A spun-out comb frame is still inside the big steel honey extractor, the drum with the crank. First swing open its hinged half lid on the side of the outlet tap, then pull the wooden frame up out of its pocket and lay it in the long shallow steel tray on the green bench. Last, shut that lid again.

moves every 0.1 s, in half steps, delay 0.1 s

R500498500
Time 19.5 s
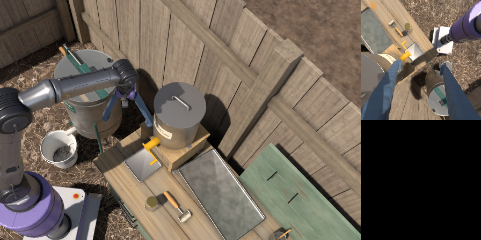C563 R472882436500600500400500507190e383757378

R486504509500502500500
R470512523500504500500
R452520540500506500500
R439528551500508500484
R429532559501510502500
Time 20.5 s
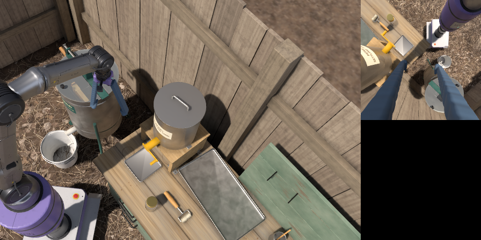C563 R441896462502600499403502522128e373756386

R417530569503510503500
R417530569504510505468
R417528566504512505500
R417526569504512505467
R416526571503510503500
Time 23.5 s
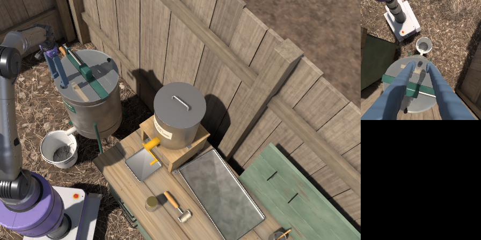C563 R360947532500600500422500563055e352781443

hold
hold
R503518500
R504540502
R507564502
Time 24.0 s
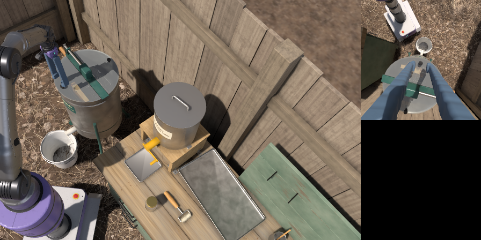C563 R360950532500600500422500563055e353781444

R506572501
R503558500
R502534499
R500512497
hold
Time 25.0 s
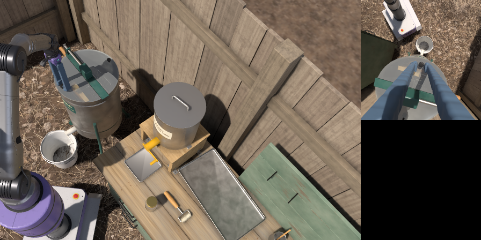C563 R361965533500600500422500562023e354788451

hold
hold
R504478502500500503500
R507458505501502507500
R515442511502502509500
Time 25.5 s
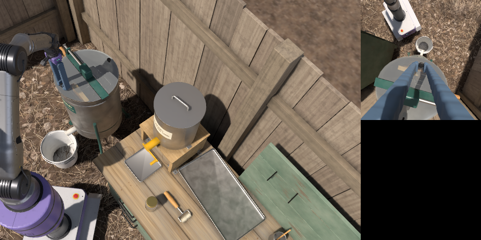C563 R362962533498600499422499562023e355788451

R518436516502502509500
R528432524501502510500
R536428530502504509500
R542434538502506506500
R545440541502508506500
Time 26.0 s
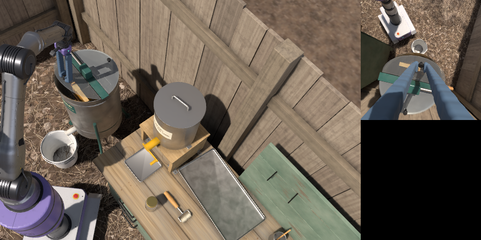C563 R370944540485599500424488564024e366787448

R548452546501508507500
R553458547501508507500
R556468552501510504500
R555476553501510504500
R552484550501510504500
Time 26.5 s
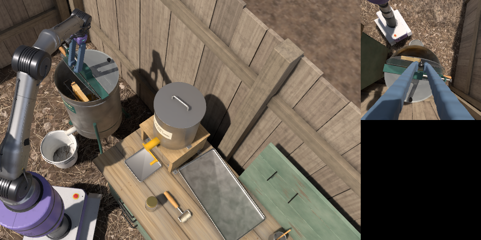C563 R383935551477597498430485570024e375795454

R550490547499508506500
R539496540501508504500
R530498532500506503500
R518496521501504502500
R509494514503504500531
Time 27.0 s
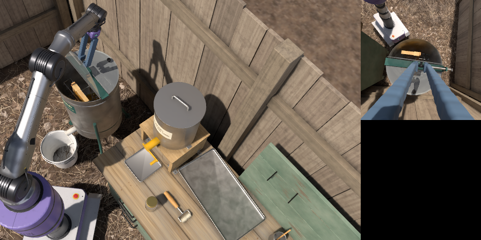C563 R395935561472596497435483574024e386812464

R501492507503502500500
hold
hold
hold
hold
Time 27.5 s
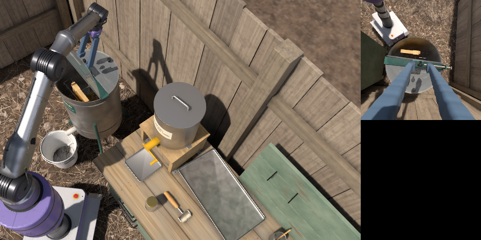C563 R395935562472596498436482575055e387812464

hold
hold
R507474499500500500503
R514446498500500500515
R516424492500500497500
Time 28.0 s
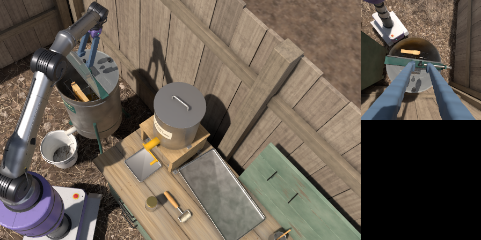C563 R396932562472596499436482575062e387812464

R509420482502500496531
R489438468504500492500
R472464453505500488500
R459480445507500486532
R454496439507498484500
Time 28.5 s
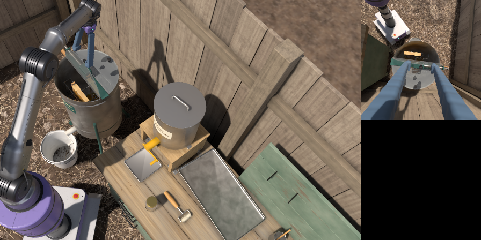C563 R392917553480598503435484574117e378792450

R453514435507498484500
R455538443506500485524
R471568459503500487500
R489594478499500493523
R499606493
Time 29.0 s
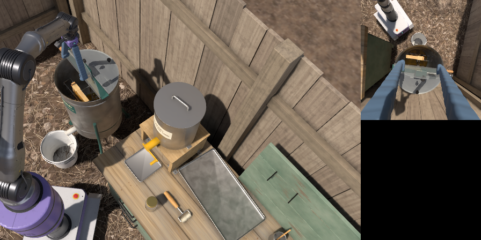C563 R383932541492599508433489573171e367780439

R507600499500500500513
R508592501
R506578501502500499507
R506562501
R504540499
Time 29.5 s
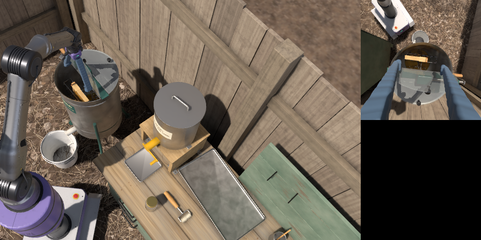C563 R385956542492599507433489573190e370788449

hold
R502498499
hold
hold
R502518496
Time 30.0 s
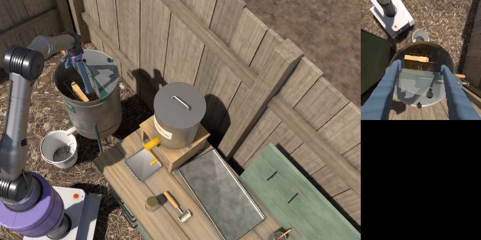C563 R385958542493599508433489573190e370789449

R505542493
R509568492
R509582489
R508584491500500500500
R505578493
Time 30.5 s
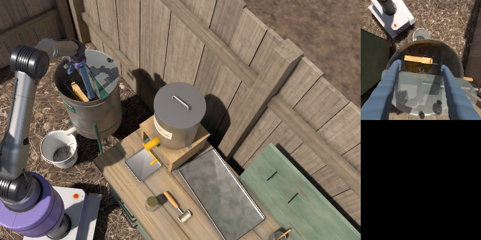C563 R387977540492599507432489573190e374798457

R496570493
R491562489
R487550487
R485540489
R489534491
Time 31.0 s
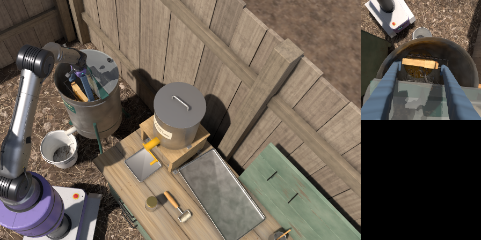C563 R385992538492599507433489573190e375805463

R496526495
R499514498
R499504498
hold
R502498499500500500460
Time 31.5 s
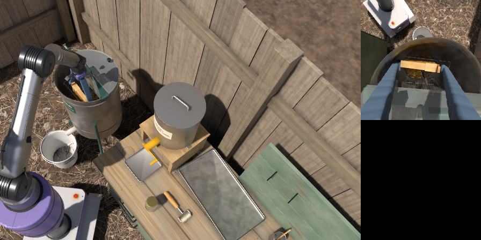C563 R384998538492599507432489573190e375808465

R502498499500500500460
R499496498500500500460
R499496498500500500490
R500496497499500498490
R500496497499500498490
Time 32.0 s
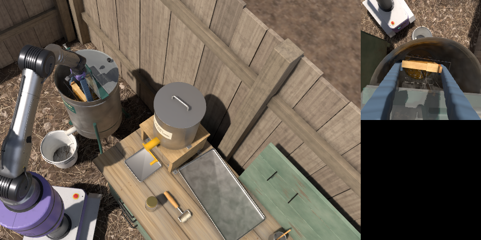C563 R384998538492599508432489573173e375808465

hold
hold
hold
hold
R502492499
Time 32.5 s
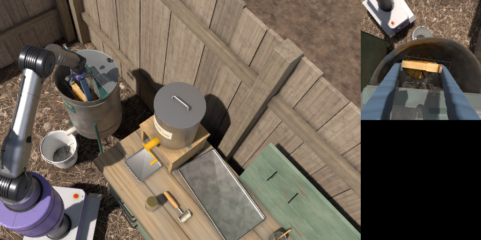C563 R384998538492599508433489573173e375808465

R502484499e498490501
R497470500500500500500e498474501
R499456498e502458499
R500444497e503452497
R502436499e502448493
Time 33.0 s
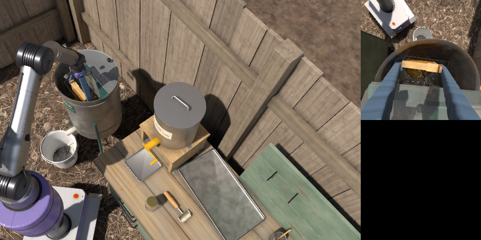C563 R384990537493599507433490573173e374800465

R500442500e501452494
R500450497e500456497
R500454497e502456499
R500454497e503458500
R500454500e501460502
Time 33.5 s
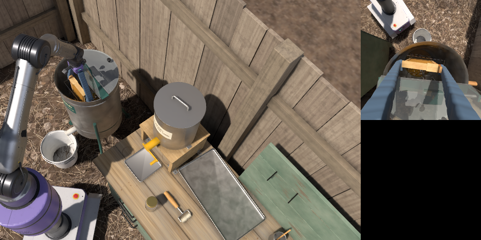C563 R384977537493599507433490573173e374788465

R500456500e500460500
R499452498e500456497
R499450496e500456497
R500454497e502460499
R502460499e501464502
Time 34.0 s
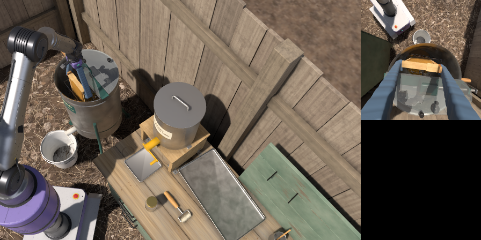C563 R384966538493599507433490573173e374777465

R500460500e501464502
R499466498e503466503
R499478496e503478503
hold
hold
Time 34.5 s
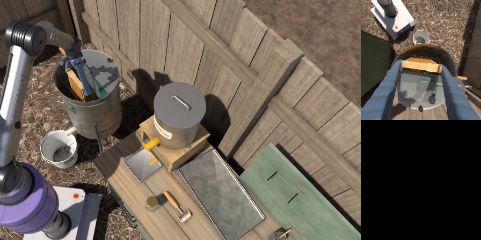C563 R384961537493599507433490573173e375770465

hold
hold
hold
R499460498
R498426501
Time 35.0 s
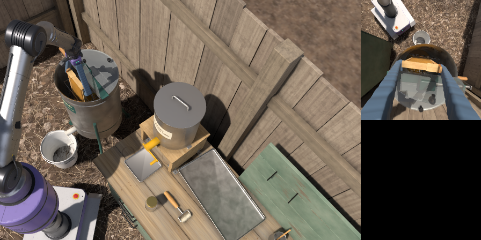C563 R384959538493599507433490573173e374769464

R497394500
R496380501
R497364503
R498356501
R497352503
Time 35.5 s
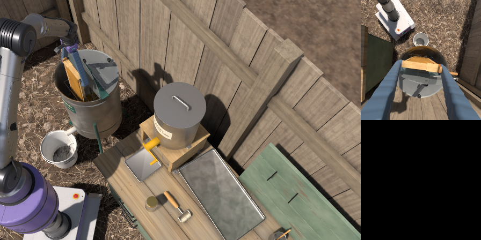C563 R384927539494600507432491573173e370753450

R496354501
R496356501
R497356503
R497354503
R495354504
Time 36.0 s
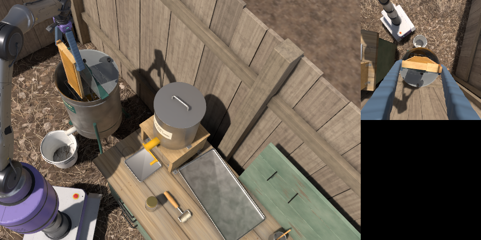C563 R383888539494600506433491573173e366740436

R496354501
R497358497
R505364475503498503500
R518378446501496504500
R533398412500494503500
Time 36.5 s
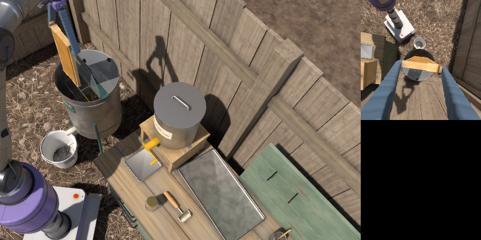C563 R384853535492599507431490572173e364732424

R544422388498492501500
R548444377497492503500
R553456373496492501500
R557464372494490499500
R559470370493490498500
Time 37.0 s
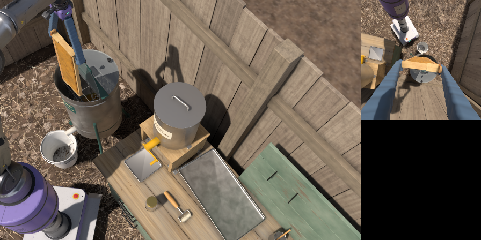C563 R395839506489599507427488567173e365722403

R560474372492490499500
R564478371493490501500
R568484373493490501500
R568486373493490498500
R572488374492490496500
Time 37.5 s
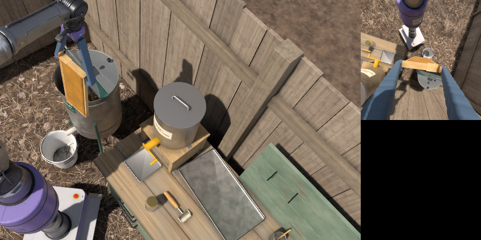C563 R414833468487599502421488560173e364716380

R574490376490488498500
R578494378490488498500
R581498378490488498500
R582498380490486498500
R584500383490486498500
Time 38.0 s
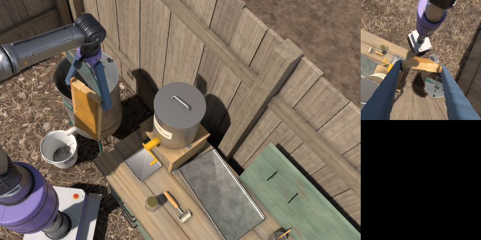C563 R431832439487599497415490552173e364714372

R588502384490486498500
R590504386489486496500
R592506389488484495500
R595508392489484496500
R599510394489484496500
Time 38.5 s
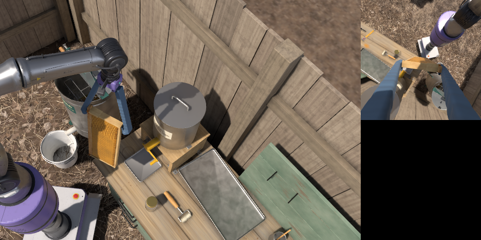C563 R456834406489599489408494539173e373716368

R605512394489482496500
R604512400489482493500
R605516404489482493500
R611518405488480495500
R615520409488480495500
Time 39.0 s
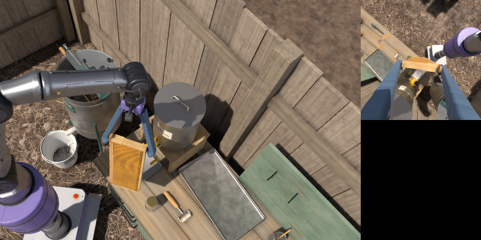C563 R481837381494598481403499525173e384718367

R618522414488480495500
R618524420489480493500
R622526422488478492500
R624530427488476492500
R625532435488476492500
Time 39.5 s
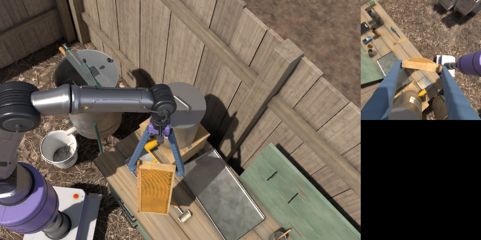C563 R515845357504596473400505504173e406726366

R629534442488476489500
R633536447488476489500
R631536451488476489500
R634540458488474489500
R637544464490474488500
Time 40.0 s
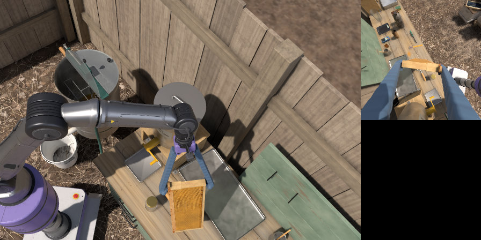C563 R549855343518593468403512481173e425737364

R636544472490474488500
R638546478488472486500
R638548484490472485500
R634548489492474484500
R627546496493474485500
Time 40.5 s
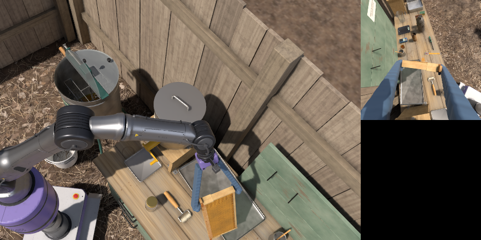C563 R585867336535588468412520457173e443751362

R619546502493476488500
R596538506494480490500
R576530507494484490500
R542514504497490490500
R514502501
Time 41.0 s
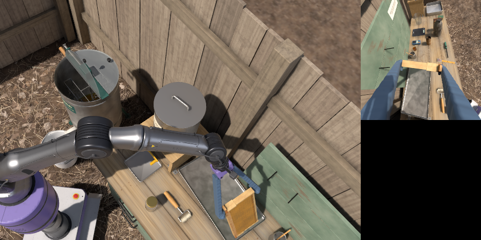C563 R607877337545584471421523443173e453762361

hold
hold
hold
hold
R498494501
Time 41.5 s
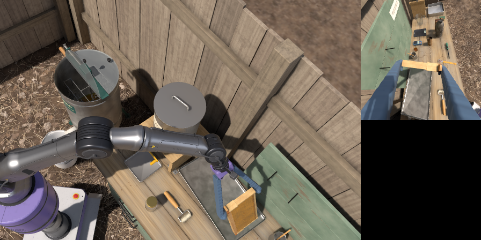C563 R607877337547584472422524443173e454762361

hold
R501498502499500498500
hold
hold
hold
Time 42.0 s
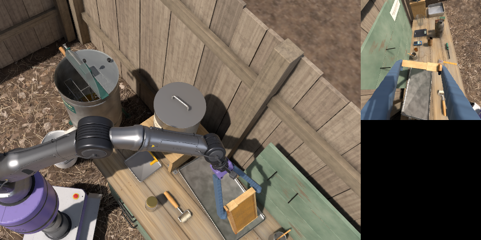C563 R608877337547583471422524442173e454762361

R500510497
R504528499
R502544506499500498500
R493546519
R475542542
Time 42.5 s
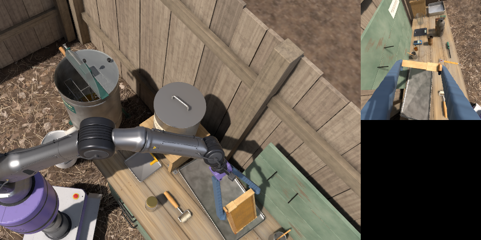C563 R608885338548583471422525442173e455764361

R465534561
R459528573502500506500
R457530580505498509500
R461536582507498512500
R460542583510498512500
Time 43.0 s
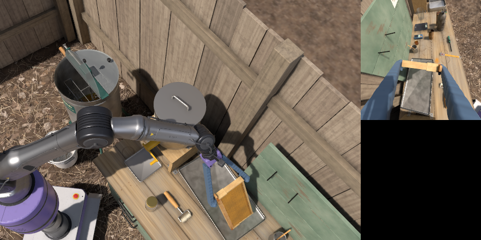C563 R599894356546584471422523442173e453762370

R464546585512496514500
R466550584514496517500
R470554582515496518500
R473556580515496518500
R474556579517496517500
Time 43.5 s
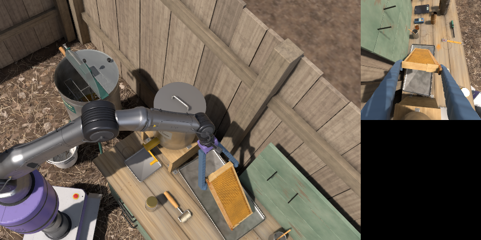C563 R589908381533592480420516441173e457770380

R473558577517496517500
R475562576518496519500
R477566572518496519500
R478570568518498519500
R480572564518498519500
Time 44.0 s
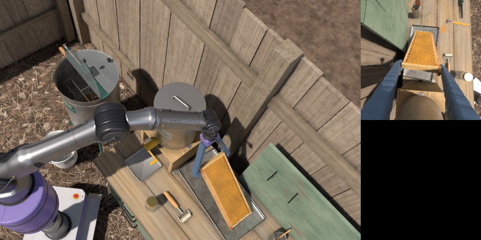C563 R583925401518598491420509441173e466785385

R482576559518498519500
R482578554518498516500
R484582547517498514500
R488582539514498514500
R492590530513498513500
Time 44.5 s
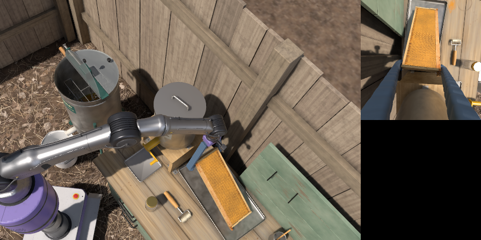C563 R578946415502600502419503441174e476809388

R497594521512500511500
R497590513
R499590506505500503500
R501584504
R500584503504500502500
